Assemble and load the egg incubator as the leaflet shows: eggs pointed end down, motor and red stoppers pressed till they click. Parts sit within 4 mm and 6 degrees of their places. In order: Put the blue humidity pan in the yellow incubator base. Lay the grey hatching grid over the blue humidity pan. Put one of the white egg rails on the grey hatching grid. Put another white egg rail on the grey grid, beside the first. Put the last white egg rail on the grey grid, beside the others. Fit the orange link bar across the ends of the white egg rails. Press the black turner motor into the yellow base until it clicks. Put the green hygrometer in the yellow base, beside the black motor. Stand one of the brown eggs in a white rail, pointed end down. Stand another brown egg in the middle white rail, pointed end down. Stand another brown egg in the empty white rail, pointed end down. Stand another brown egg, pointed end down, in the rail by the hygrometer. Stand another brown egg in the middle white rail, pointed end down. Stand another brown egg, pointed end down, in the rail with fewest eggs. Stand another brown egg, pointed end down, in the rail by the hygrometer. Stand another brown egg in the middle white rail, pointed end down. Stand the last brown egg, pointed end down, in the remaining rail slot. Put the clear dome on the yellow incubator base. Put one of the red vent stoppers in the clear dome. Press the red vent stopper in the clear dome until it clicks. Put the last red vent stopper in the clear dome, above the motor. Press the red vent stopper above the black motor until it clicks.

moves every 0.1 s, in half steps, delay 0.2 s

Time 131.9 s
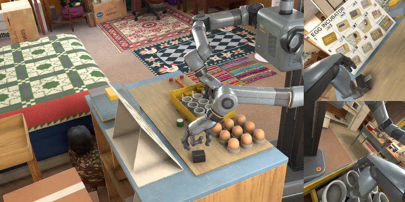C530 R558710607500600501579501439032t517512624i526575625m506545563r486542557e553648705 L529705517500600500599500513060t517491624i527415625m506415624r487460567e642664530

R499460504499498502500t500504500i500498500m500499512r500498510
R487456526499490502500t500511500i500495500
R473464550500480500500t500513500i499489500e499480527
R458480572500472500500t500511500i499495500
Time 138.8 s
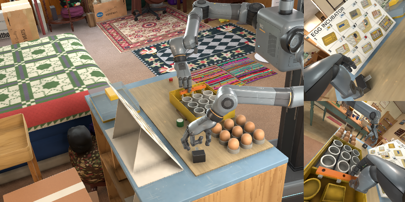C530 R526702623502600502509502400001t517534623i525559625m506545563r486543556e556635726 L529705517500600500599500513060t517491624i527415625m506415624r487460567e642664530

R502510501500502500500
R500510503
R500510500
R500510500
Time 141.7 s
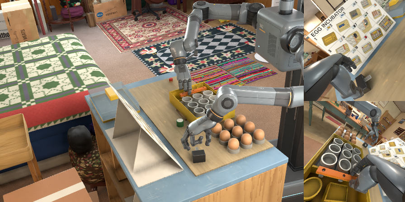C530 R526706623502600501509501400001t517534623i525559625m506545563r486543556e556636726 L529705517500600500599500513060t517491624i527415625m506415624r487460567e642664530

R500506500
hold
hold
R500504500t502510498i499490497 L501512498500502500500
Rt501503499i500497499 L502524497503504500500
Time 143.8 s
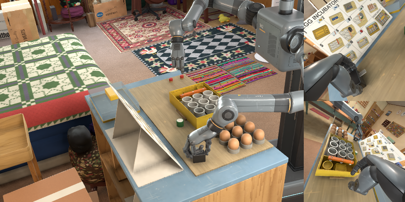C530 R520687658501600500484500401009t517529623i525564625m506544574r487540566e574625755 L529716517500600501600500510045t516485624i526424625m506423625r487460563e642668531

R490478561501512498500
R493486538501508498500
R494494518 Lr500499497
hold
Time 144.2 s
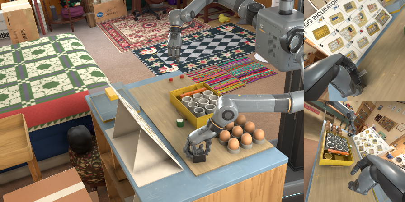C530 R518682674500600501473501404009t517529623i525564625m506544575r487540566e583623762 L529716517500600501600500510045t516485624i526424625m506424625r487460560e642668531

R500500500
hold
L502496501r500499499
L500480503
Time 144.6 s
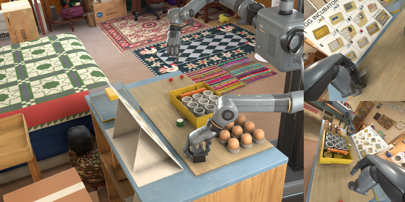C530 R517681675501600501472501404009t517529623i525564625m506544575r487540566e583623762 L529716517500600501600500510045t516485624i526424625m506424625r487459557e642668531

L501464508500502500500
L500454526500518500500
L501454547500534500500
L502460565500546500500
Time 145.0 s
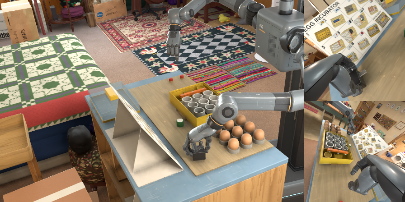C530 R517681675501600501472501404009t517529623i525564625m506544575r487540566e583623762 L529711518500600500600500507045t516485624i526424625m506424625r486458556e642666530

L502466575500554500500
L501472580500556500500
L501472580500556500500
L499472581501556498500
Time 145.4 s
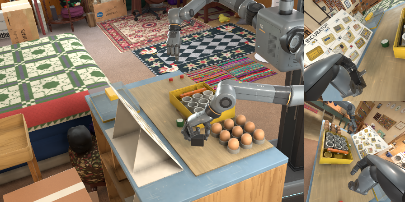C530 R517681675500600501472501404009t517529623i525564625m506544575r487540566e583623762 L530703532500600500596500472045t516485624i526424625m506424625r486458556e640664530

L499472581501556498500
L501474580500556500500
L501476582500556500500
L502486581501554498500
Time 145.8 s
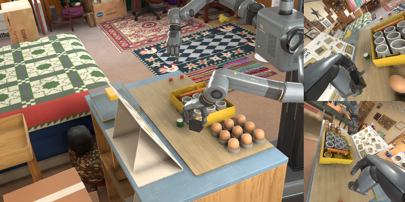C530 R517681675500600501472501404009t517529623i525564625m506544575r487540566e583623762 L530697550500600500576500435045t516485624i526424625m506424625r486458556e633664532

L501494580501554498500
L501500580501556498500e449504523
L501500580500556500500e447500525
L501498580500554500500
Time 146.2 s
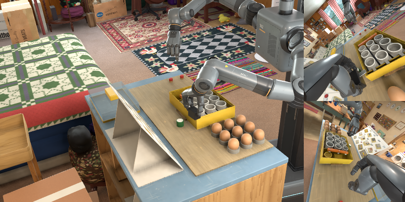C530 R517681675500600501472501404009t517529623i525564625m506544575r487540566e583622762 L530695567500600500544500410045t516485624i526424625m506424625r486458556e622666536

L501498580501554498500t503479496r500499500
L501500580501554498500
L501500580500554500500
L501500580502556501500
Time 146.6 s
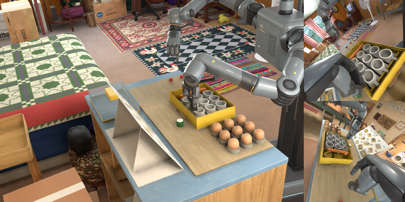C530 R517681675500600501472501404009t517529623i525564625m506544575r487540566e583622762 L531695585501600500503500400045t517485624i526424625m506424625r486457556e610666544

L501498580502556501500
L502498581500554500500e445486551
L501498582500554500500e444466548
L501500580500554500500e446454549
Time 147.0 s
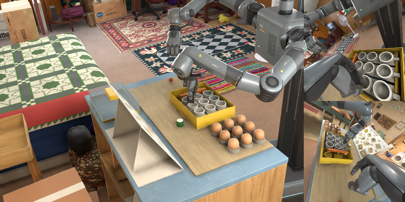C530 R517681675500600501472501404009t517529623i525564625m506544575r487540566e583622762 L531695602500600501462501408045t517485624i526424625m506424624r486457556e597665554

L501498580500554500500e449450554
L502498581500554500500e450450563
L502500578500554500500e455452569
L501510570502548501500e461458569
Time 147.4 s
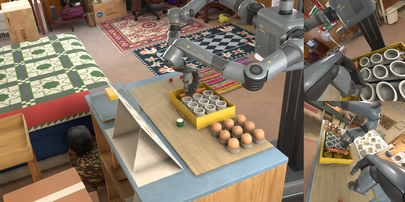C530 R517681675500600501472501404009t517529623i525564625m506544575r487540566e583623762 L531695619501600500428501431045t517485624i526424625m506424624r486457556e586655567

L501520557502540501500e474468559
L501528534500524500500e489480537
L500530513e498494516
L500520500
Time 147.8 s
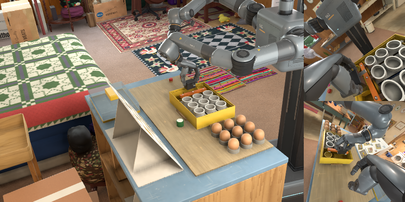C530 R517681675500600501472501404009t517529623i525564625m506544575r487540566e583622762 L532698633501600500409501459045t517485624i526424625m506424624r486457556e580648579

hold
hold
hold
L500500500
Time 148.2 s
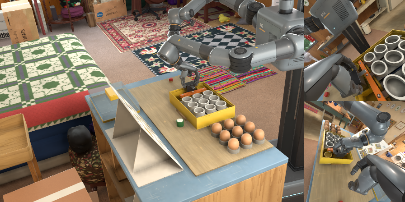C530 R517681675501600501472501404009t517529623i525564625m506544575r487540566e583622762 L531701634501600500408501460045t517485624i526424625m506424624r486457556e580648580

L495502503492500491500
L491504505485500480500
L491508508486500482500
L492510507490500487500
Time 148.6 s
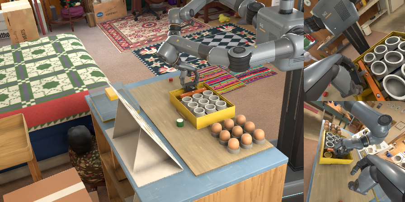C530 R517681675500600501472501404009t517529623i525564625m506544575r487540566e583622762 L531702634508600495409506459045t517485624i526424625m506424624r486457556e578648587

L495508503493502489500e495494555
Re502504501 L495502503e496486543
L490498503499500502500e499486524
L494500501504500508500e500486484
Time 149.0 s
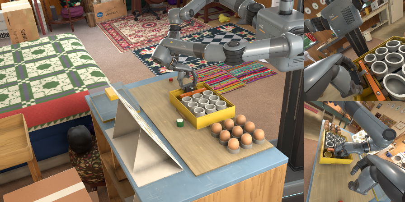C530 R517681675501600501472501404009t517529623i525564625m506544575r487540566e583623762 L530704635516598490409511460045t517485624i526424625m506424624r486457556e577647599

L501504496509498515500
L503504492511498519500t500480497
L503504492509498517500
L504504495509498515500
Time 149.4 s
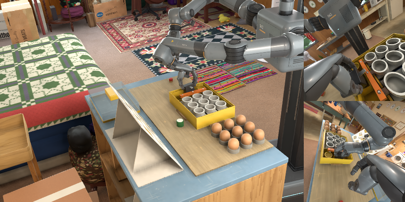C530 R517681675500600501472501404009t517529623i525564625m506544575r487540566e583623762 L530704635508599494409505460045t518484624i526423625m506423625r486457556e577645590

L504504498508498512500
L502506497
L502510497502500504500
L501510498
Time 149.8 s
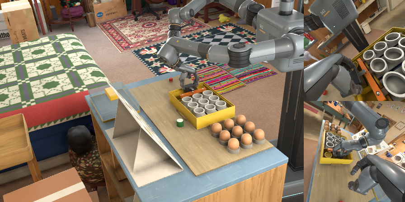C530 R517681675500600501472501404009t517529623i525564625m506544575r487540566e583623762 L531705634501600499409500459045t517484624i526423625m506423625r486457556e579645582

L500506500
hold
hold
L497506500t501486498i499508499m500508499
Lt500496500i500502500m500502500
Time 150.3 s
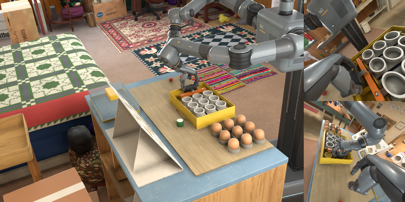C530 R517681675500600501472501404009t517529623i525564625m506544575r487540566e583623762 L531706634500600499409500459045t517485624i526423625m506423625r486457556e579645581

L499506502500500500500t500501500i500499500m500499500
Lt500501500i500499500m500499500
Lt500502500i500498500m500498500
L500502500t500502500i500498500m500498500
L501490498t500504500i500496500m500496500
L501476498
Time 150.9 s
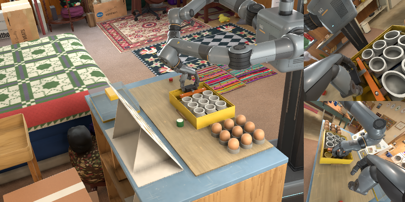C530 R517681675501600501472501404009t517529623i525564625m506544575r487540566e583623762 L531706634500600499409500459050t517487624i526421625m506421625r486457556e579645581

L500460500t500502500m500498500r500502504
L500452500t500499500r500501505e501476498
L500460500t500499500r500501505e500474500
L502474501r500501506
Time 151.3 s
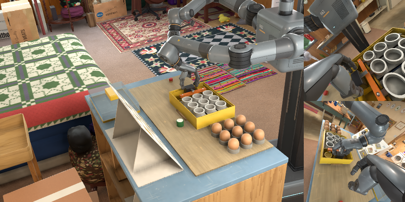C530 R517681675500600501472501404009t517529623i525564625m506544575r487540566e583623762 L531700634500600499409500459056t517490624i527418625m506418625r487458558e579642580

L500488500
Lr500501504
hold
hold
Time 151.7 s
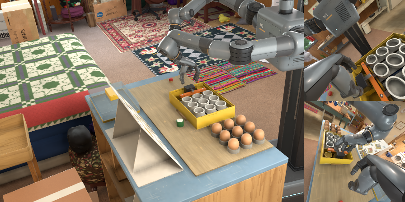C530 R517681675501600501472501404009t517529623i525564625m506544575r487540566e583622762 L531695634500600499409500459055t517489624i527418625m506418625r487459565e579640580

Lr500500501 B499500501
B495500510
B486500527
R502498497 L504498498 B477499547
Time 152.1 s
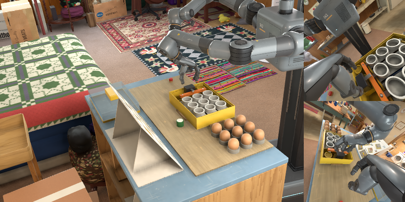C530 R517681674501600501473501404009t517529623i525564625m506544575r487540566e583622761 L531696633500600499409500459055t517489624i527418625m506418625r487459567e581640580

L509496495 B471498560
B468498564
R502498497 B469498558
B475499546
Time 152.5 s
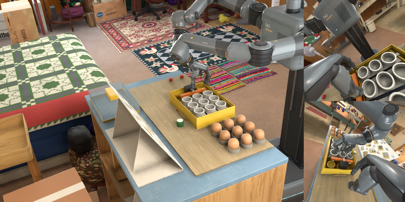C530 R528681654500600501489501401009t517529623i525564625m506544575r487540566e578622751 L549695615500600499417500445055t517489624i527418625m506418625r487459567e606640571

R496502505 B484499530
B494500513
R496504502 L494502501 B506500512
B516500526
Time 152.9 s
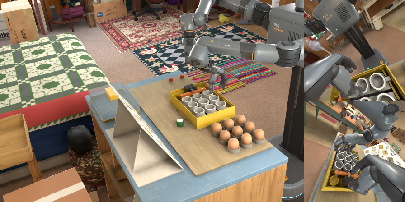C530 R537681643500600501499501400009t517529623i525564625m506544575r487540566e576622744 L561695607500600499423499436055t517489624i527418625m506418625r487459567e622640568

L495504496 B525501547
R497502490 B531502560
L500502490 B533502563
L502500494 B530501555
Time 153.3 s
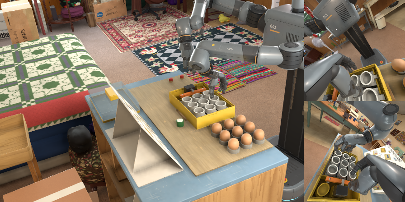C530 R532681622500600501511501401009t517529623i525564625m506544575r487540566e560622727 L560695589500600499431499428055t517489624i527418625m506418625r487459567e625640557

B524501544
L501496508 B515500527
hold
R502496507 L502496507
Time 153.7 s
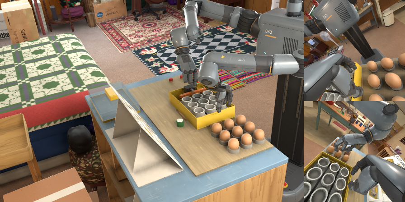C530 R530682595500600502524502403009t517529623i525564625m506544575r487540566e543622704 L562696567500600500442500419055t517489624i527418625m506418625r487459567e632640545

hold
hold
hold
hold
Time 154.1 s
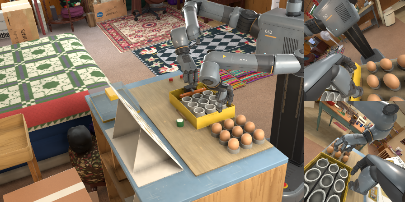C530 R530681597500600501524501403009t517529623i525564625m506544575r487540566e543622705 L562695568500600499441500419055t517489624i527418625m506418625r487459567e631640546

L500500500
hold
hold
hold
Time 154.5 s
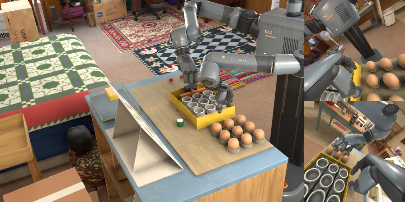C530 R530681597500600501524501403009t517529623i525564625m506544575r487540566e543622705 L562695568500600499441500419055t517489624i527418625m506418625r487459567e631640546

R490514487500502500500t500495500i501505500 L497502495500480500500t500499500i500501500m500501500
R478528473500504500500t500490500i501510500 L493504492500458500500t500495500i500503500m500503500r500500499
R462550452500506500500t500488500i501512500 L492504488500448500500t500498500i500501500m500501500r500501500
R448566436500510500500 L493506487500446500500t500500499e535498472
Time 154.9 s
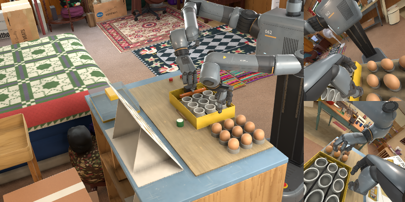C530 R527684594500600501523501403015t517525623i525568625m506544575r487540566e542623702 L561696567500600499454499411053t517488624i527419625m506419625r487459567e633640544

R444574432500512500500 L490506487502448501500t500502500m500499500e534494473
R446570437499510502500 L492504488502448501500m500499500
R462556455499508502500 L493502489502446501500r500499500
R482540478 L493504489502450501500
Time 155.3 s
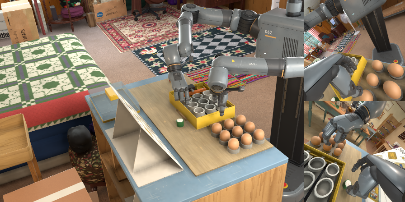C530 R516699580501600502516502401027t517516623i526577625m506544575r487540566e537631686 L559697565501600499492499400053t517488624i527419625m506419625r487460567e641640538

R494520495 L495502496500470500500
R497506500 L499500502500490500500
R499500502
hold
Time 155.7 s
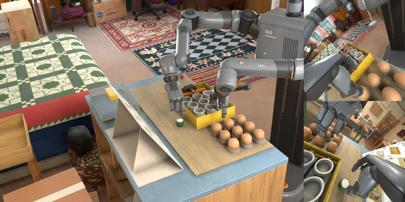C530 R514704578500600501514501401028t517516623i526577625m506544575r487540566e536635682 L558698564501600499516499401053t517488624i527419625m506419625r487459567e646640535

R501502498 L500500497500498500500
R501514498e501498498 L498500493500480500500
R500530500497500500500 L495502491500460500500
R500542500 L493504489500448500500e536482483
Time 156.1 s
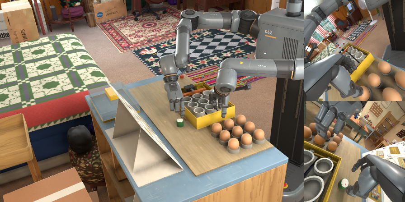C530 R513706578500600501514501401028t517516623i526577625m506544575r487540566e536635682 L558698563501600500522499402053t517488624i527419625m506419625r487459567e647640534

R502548501t500504500i500497500 L492504488502446501500e535478485
R502544501t500506500i500495500 L492504488502446501500
R500534500 L493506489500448500500
R500518500t500504500i500495500 L492506488500448500500
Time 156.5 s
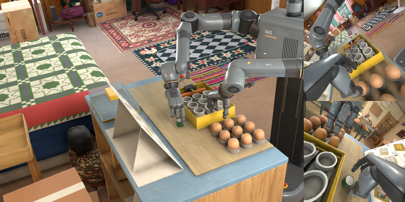C530 R514715578500600500514500401024t517519623i526574625m506544575r487540566e536639681 L556699561501600500558500419053t517488624i527419625m506419625r487459567e654636531

Rt500504500i500495500 L492504488499446502500
Ri500495500 L490506490499444502500e516462500
Rt500499500i500497500 L490508490500446500500e506458505
Rt500503499i499495499m500500499 L492510488502446501500e503466505
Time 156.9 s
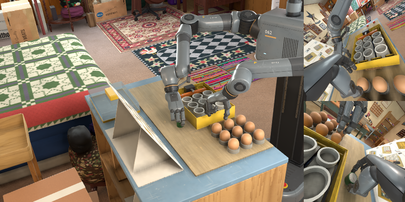C530 R514718578500600500514500401017t517523624i526570625m506544575r487540566e536640680 L554700558501600500586499449053t517488624i527419625m506419625r487459567e659630530

Rt501509498i499491497m500500497r500500497 L493512489502448501500e502478504
Rt501514497i499488496 L495514493500458503500e499494502
Rm500500497r500500497 L495514496499470502500
Rt502514497i499489497m500500497r500500497 L497510498500484500500
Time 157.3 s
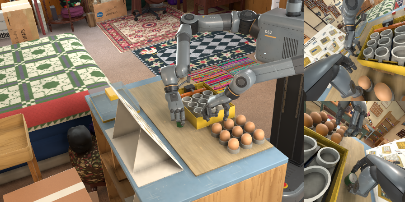C530 R514718578500600500514500401016t516523623i525567624m506544573r487541564e536640680 L552703556500600500598500483053t517488624i527419625m506419625r487459567e659625531

Rm500500497r500500497 L498504499
Rm500500497
Rt503513498i499488497m500500497r500500497
R500496500
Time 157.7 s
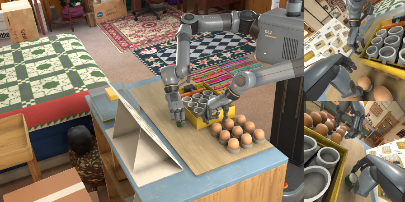C530 R514718578500600500514500401015t515524623i525567624m506544569r487541561e536640681 L552704556500600500599500490053t517488624i527419625m506419625r487459567e659626531

R500480500m500500497r500501497
R500458503
R506428512500496500500t504512497m500500497
R514410524500490500500m500501498r500501499e507458536
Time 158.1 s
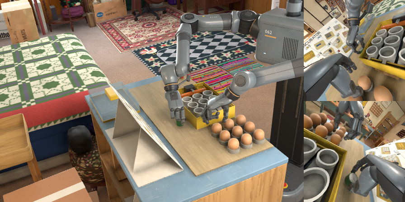C530 R513714578500600500514500401015t516524623i525568625m506544566r487541558e536638682 L552704556500600500599500489053t517488624i527419625m506419625r487459567e659626531

R527420552500480500500e509462550
R539444579501470498500e514474570
R545468594501464498500e519480576
R547482598501462498500
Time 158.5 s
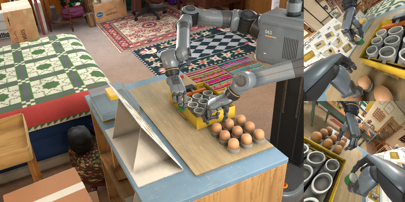C530 R519698588500600500527500404016t517524623i525568625m506545564r487542557e538631693 L552704555500600501599500489053t517488624i527419625m506419625r487459567e659626531

R550490598501462498500
R550492598503462500500
R548492597503462500500
R549494600502460497500
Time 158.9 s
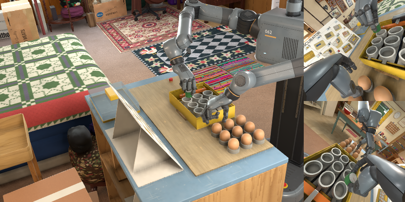C530 R529694609499600500552500415016t517524623i525568625m506545564r486542557e544627709 L552704556500600501599500489053t517488624i527419625m506419625r487459567e659626531

R549498600502462497500
R548502597501462498500
R544514586501466498500
R535528571503472500500
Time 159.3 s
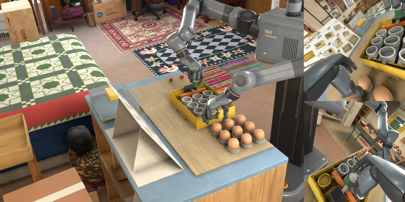C530 R540693630499600500574500433016t517524623i525568625m506545564r486542557e553623722 L552704556500600500599500489053t517488624i527419625m506419625r487459567e659626531

R520536542504484498500
R508536516
R500524503501498498500
hold
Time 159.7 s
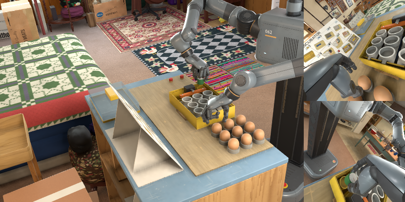C530 R545700640500600501582501443016t517524623i525568625m506545564r486542557e557622725 L552704556500600500599500489053t517488624i527419625m506419625r487459567e659626531

hold
hold
hold
hold
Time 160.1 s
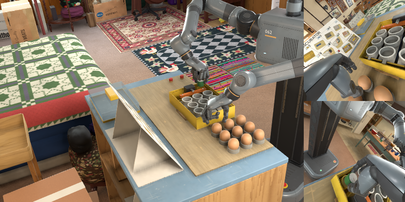C530 R545701640500600501583500444016t517524623i525568625m506545564r486542557e556622725 L552704556500600500599500489053t517488624i527419625m506419625r487459567e659626531

R501504498
R501508498
R503510500
R500510500
R500510500
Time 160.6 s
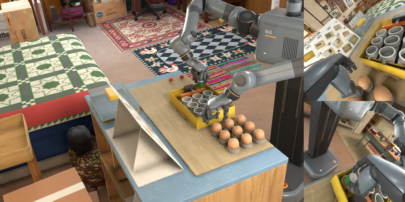C530 R545702640500600501583500444016t517524623i525568625m506545564r486542557e556622725 L552704556500600500599500489053t517488624i527419625m506419625r487459567e659626531

R500508500
R500508500
R500510500
R502510501
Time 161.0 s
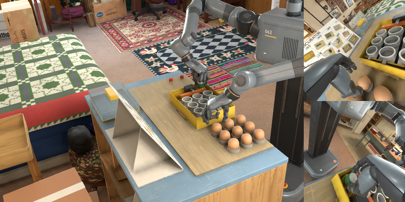C530 R545704640500600501583500444016t517524623i525568625m506545564r486542557e555623724 L552704556500600500599500489053t517488624i527419625m506419625r487459567e659626531

R502508501
hold
hold
hold
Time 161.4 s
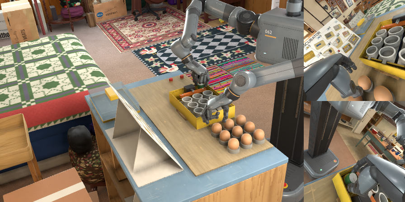C530 R545706640500600501583500444016t517524623i525568625m506545564r486542557e555623724 L552704556500600500599500489053t517488624i527419625m506419625r487459567e659626531

R500500500t501506499i499494499 L505512504
R500502500t500499500i500499500 L508524509
Ri500501500 L510536510
Rt500498500i500501500 L508540506t500497500i500503500m500503500
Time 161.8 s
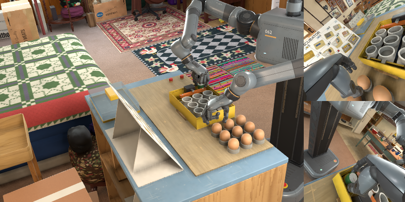C530 R545707640500600501583500444017t517523623i525569625m506545564r486542557e555623724 L553707557500600500599500489053t517488624i527419625m506419625r487459567e659627530

Rt500498500i500502500 L503538502t500495500i500505500m500505500
R500498500i500502500 L500530500m500505500
R500482500t500498500 L500516500t500495500i500505500m500505500
R497464500m500500501 Lt500496500i499505500m500505500
